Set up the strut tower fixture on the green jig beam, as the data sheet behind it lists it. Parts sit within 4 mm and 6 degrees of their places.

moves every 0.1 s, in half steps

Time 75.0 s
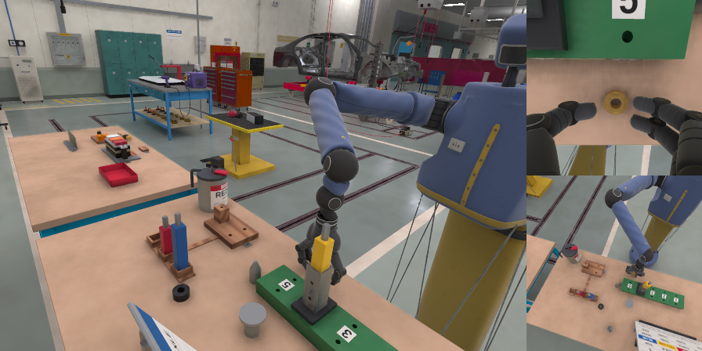C522 R552657431500600500438499579050t500463660i515535662m485535662e558535533

R502510497
R501508498
R503508499
R503510499
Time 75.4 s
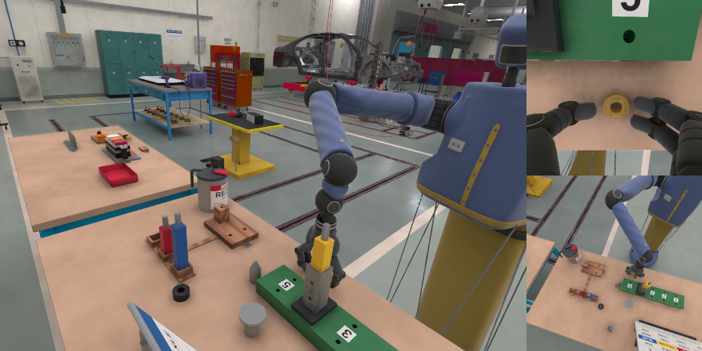C522 R552660431500600501438499579050t500463660i515535662m485535662e558536532

R503510499
R503508499
R503508499
R503508499
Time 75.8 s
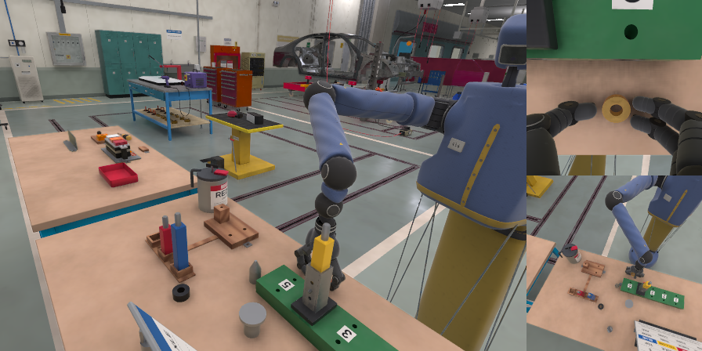C522 R552663431500600501438499579050t500463660i515535662m485535662e558538532

R503508499
R501508498
R503498499
R503496499t500500501
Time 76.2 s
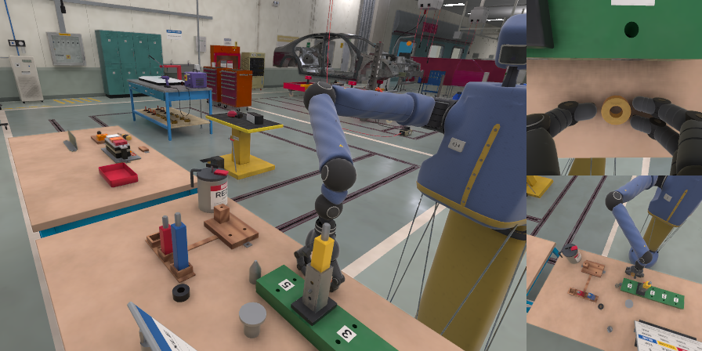C522 R552664431499600500439499579050t500463660i515535661m485535661e558539532

hold
hold
hold
hold
R504498497t500505499i500495499m500495499
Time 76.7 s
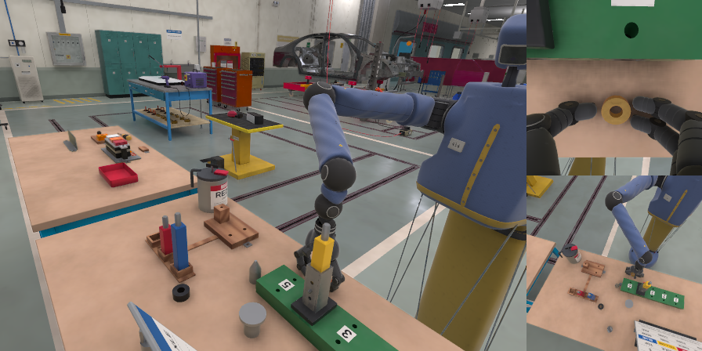C522 R552663431500600500439499579050t500463660i515535662m485535661e558539532

R504500497t500505498
R503502499
R503502499t500504499i500495499m500494499
Rt500506500i500494500m500494500
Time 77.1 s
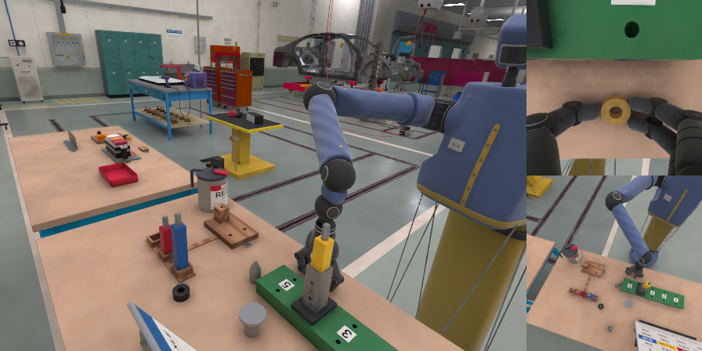C522 R552664431499600501439499579038t500469658i515529660m485529660e558539532

Ri500495500
Rt500499500i500500499m500499500
R503502499t500501499i500499499m500498499
Rt500503498i500497498m500497498
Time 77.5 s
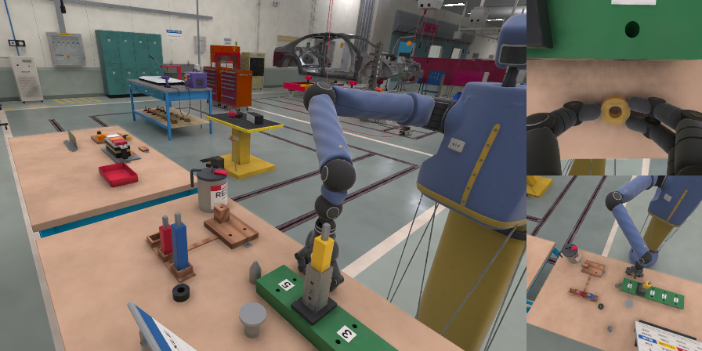C522 R552664431500600500438499579036t500470658i515528660m485528660e558539531

Rt500504498m500496498
hold
Rt500504499i500496499m500496499
R503498499
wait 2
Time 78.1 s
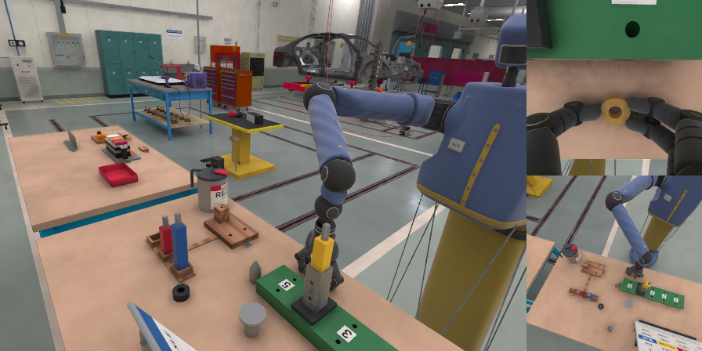C522 R552664431500600500438499579034t500471658i515527659m485527660e558539531

R503488499
R503476499
R504462497
R506450497500502500500e507458495
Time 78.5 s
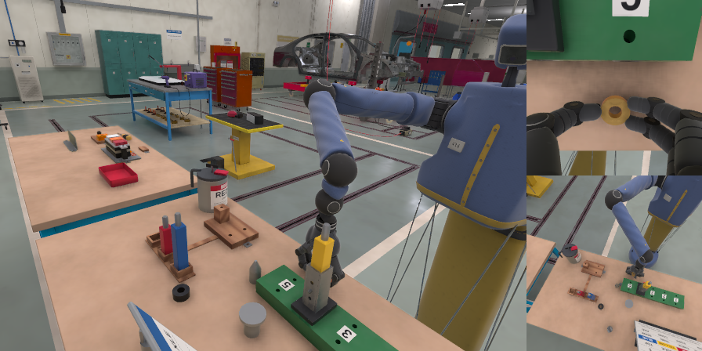C522 R552659430500600500439500579034t500471658i515527659m485527660e558536532

R509434496500508500500e513436493
R511418492500512500500e514438496
R510404487500516500500e515442494
R510396483500518500500e524424486
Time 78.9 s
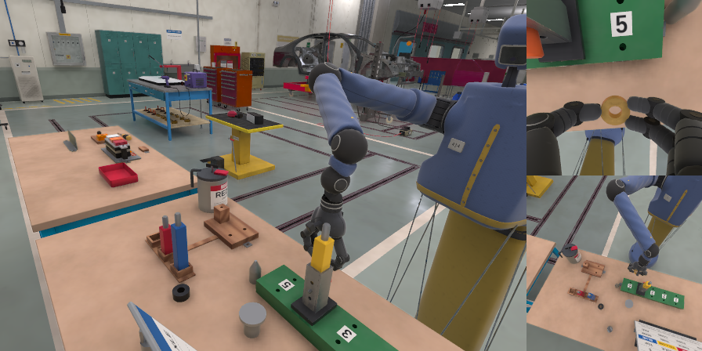C522 R553643429499600500446500584034t500471658i515527659m485527660e561522532

R508392477500520500500e531416478
R505390471501522498500e539410471
R503394467501522498500e539424467
R499394465502520501500e537440468
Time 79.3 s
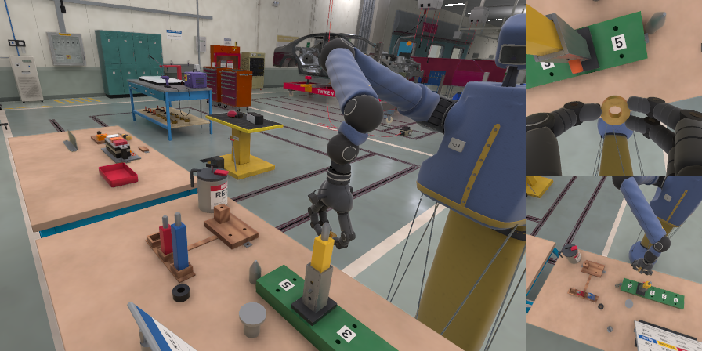C522 R554617422500600500461500592034t500471658i515527659m485527660e569502528

R497396461500520500500e547432462
R494396458500520500500e550436457
R493398455500520500500e554442450
R489400450500522500500e558446441
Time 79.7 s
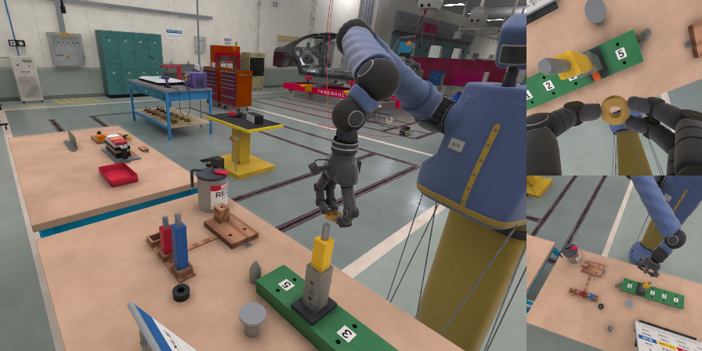C522 R552595413500600500476500597034t500471658i515527659m485527660e580487520

R485406446500522500500e559460432
R479410440500520500500e568466421
R471426433501520503500e567488405
R470448428501518503500e561518396
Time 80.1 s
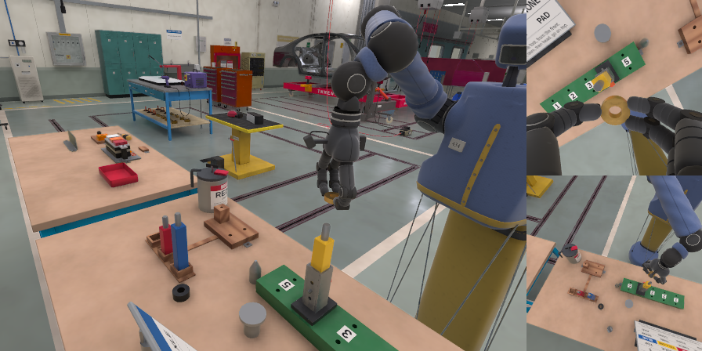C522 R547578402500600500490500600034t500471658i515527659m485527660e594479504

R474492440500516500500
R480528459499514502500
R489540482499510502500
R497528498499506502500
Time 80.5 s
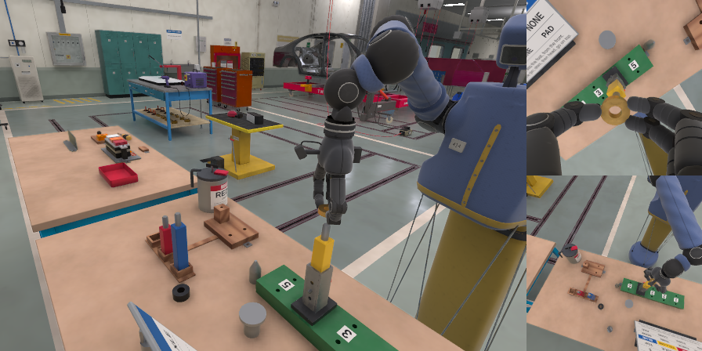C522 R542582392501600500501500600034t500471658i515527659m485527660e598487491

R503514504
hold
hold
hold
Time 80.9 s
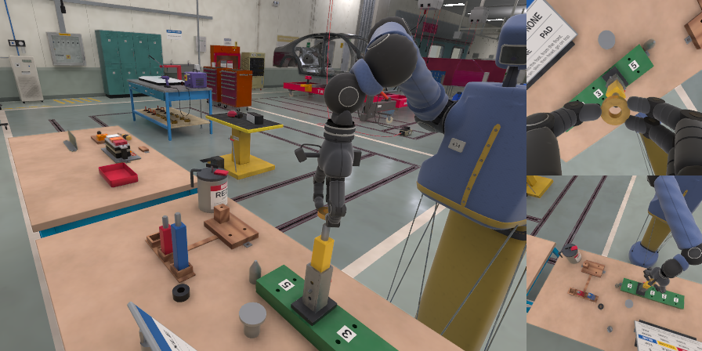C522 R542583392500600500502500600034t500471658i515527659m485527660e597488492

hold
hold
hold
R503498504
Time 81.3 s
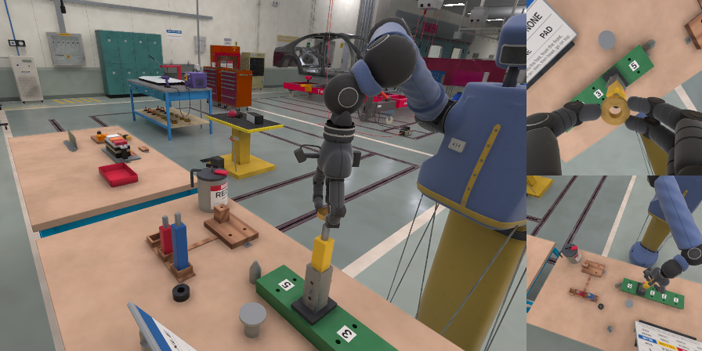C522 R542584392500600500502500600034t500471658i515527659m485527660e597488491

hold
R503498502
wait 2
R504500500
R504504500
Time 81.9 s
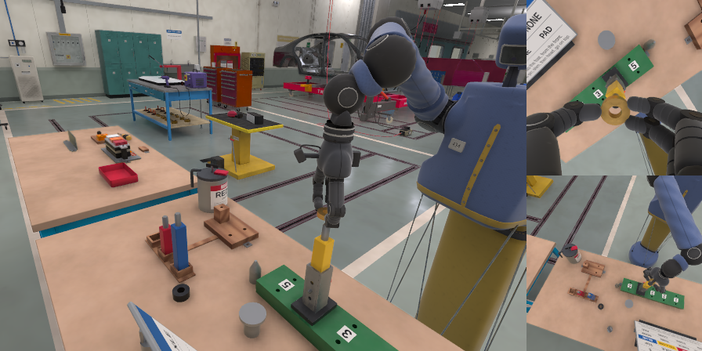C522 R542584392500600500502500600034t500471658i515527659m485527660e597488492

R506508501
R506510501501500498500
R505508503
R506508501t500505498i500498500
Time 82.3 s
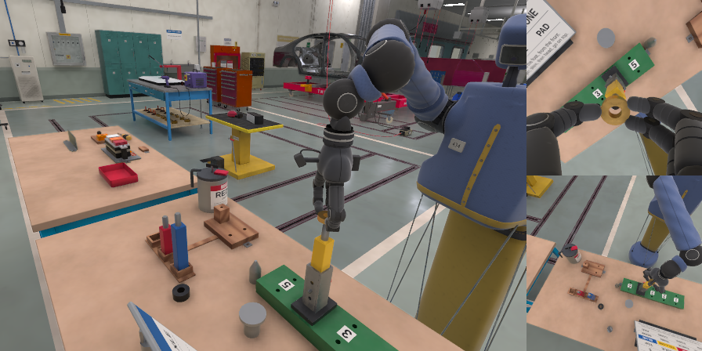C522 R542586392501600500502500600034t500471658i515527659m485527660e596489492

R506508501
R504508500
R503508502
R504510500
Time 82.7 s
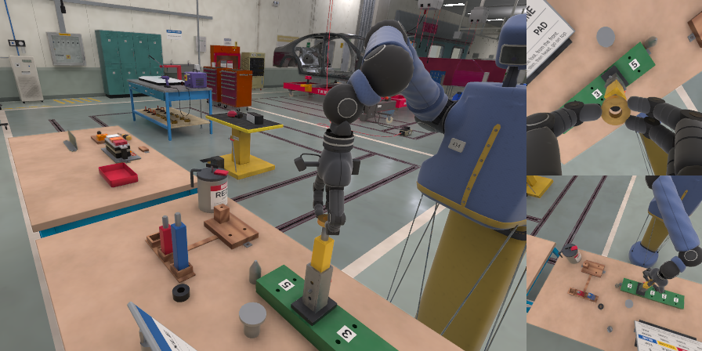C522 R543588392501600500502500600034t500471658i515528660m485527660e595490492

R504510500
R504508500
R503508502
R503508502
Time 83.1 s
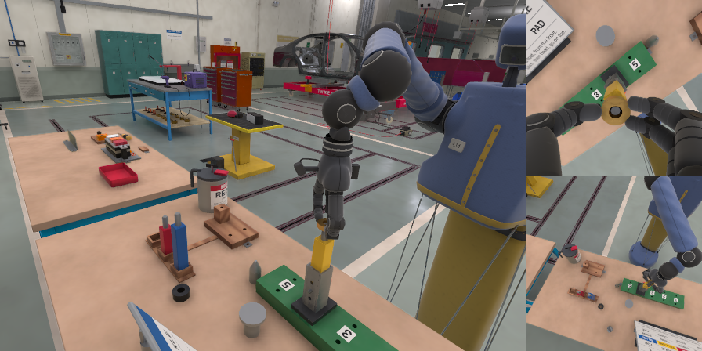C522 R543591392501600500502500600034t500471658i515528660m485527660e594491493

R503508499
R503508499
R504510500
R504510500
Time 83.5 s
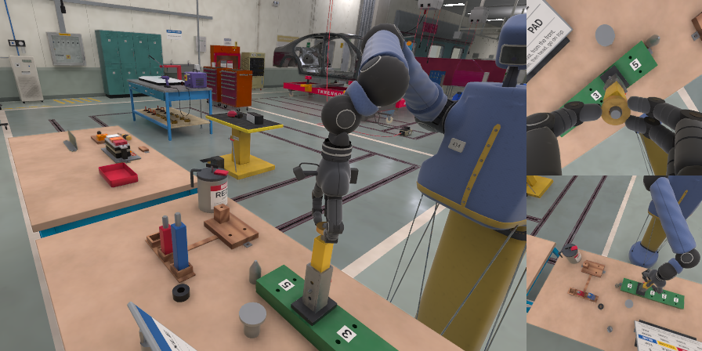C522 R542593392501600500502500600034t500471658i515528660m485527660e593492493

R504508500
R503508502
R503508502
R502510501
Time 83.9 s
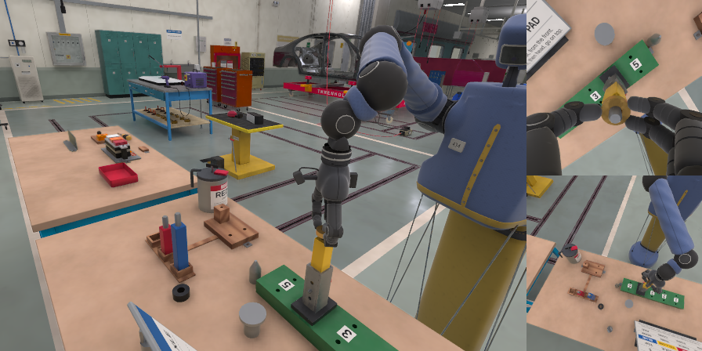C522 R543596392501600500502500600034t500471658i515528660m485527660e592493493

R502510501
R503508499
R503508499
R503508502502500501500t500504499i500496499
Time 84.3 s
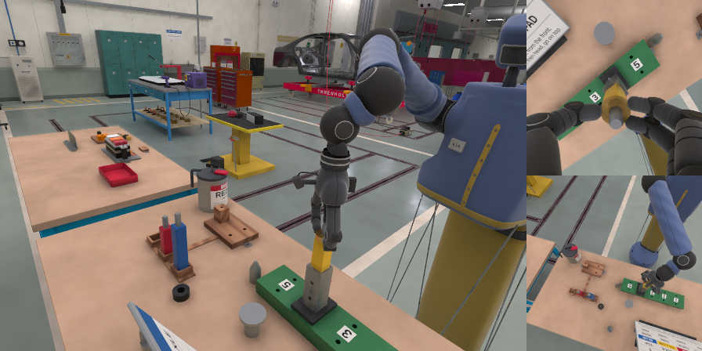C522 R542599392501600500502500600034t500471658i515528660m485527660e591495493

R503508502
R504496500500500500500
hold
hold
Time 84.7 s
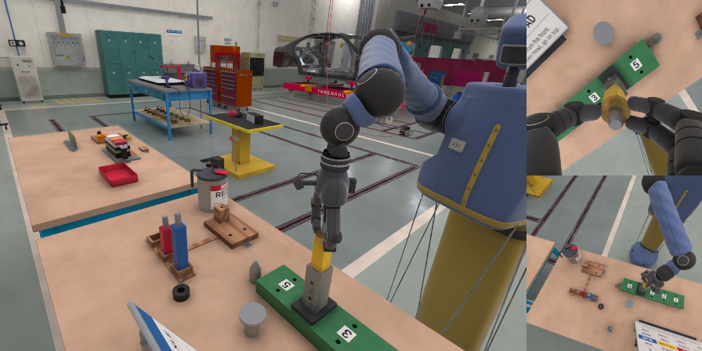C522 R542599393501600501502499600034t500471658i515527660m485527660e591495493

R503498499
hold
hold
Rt500503499i500497499m500497499
Rt500501500i500499500m500499500
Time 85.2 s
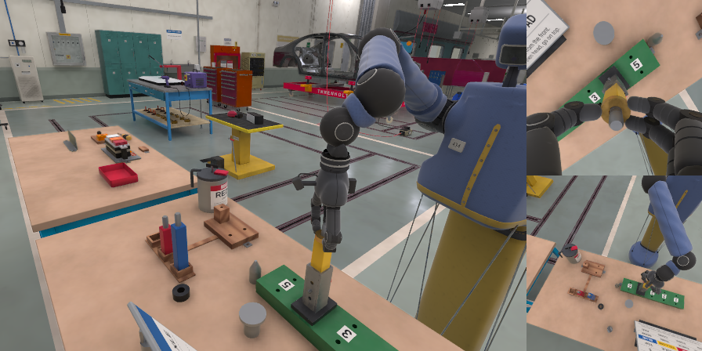C522 R542599392501600500502500600034t500471658i515527660m485527660e591495493

Rt500499500i500501500m500501500
Rt500498500i500502500m500502500
Rt500497500i500503500m500503500
Rt500496500i500504500m500504500
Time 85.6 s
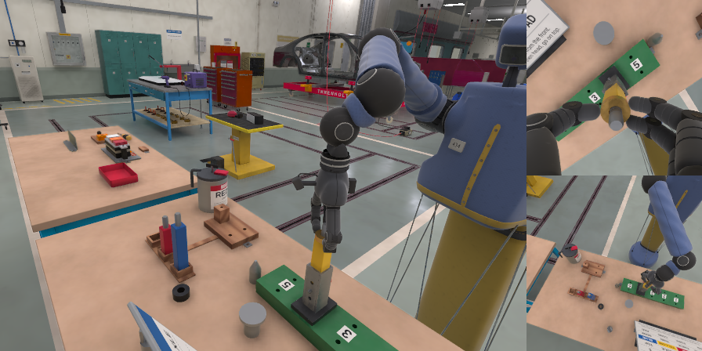C522 R542599392501600500502500600039t500468658i515530660m485529660e591495493

Rt500496500i500504500m500505500
hold
hold
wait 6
R504496500
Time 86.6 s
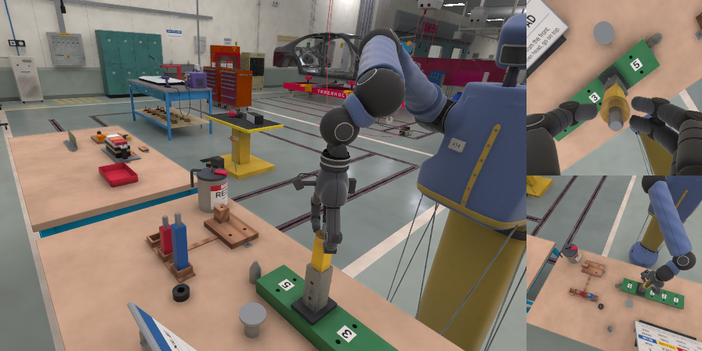C522 R542599392501600501502499600046t500465658i515533660m485534660e592495493

hold
hold
hold
R504484500t500497503i500504504m500503504
R504466500
